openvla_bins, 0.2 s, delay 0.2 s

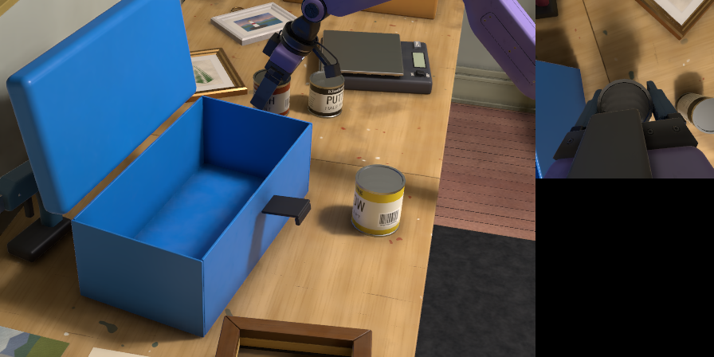R -1 -169 1737, -42 64 64, 36 -52 77, 76. Camera 1864, 2 -82 -57

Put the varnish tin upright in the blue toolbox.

117 115 95 128 137 134 179
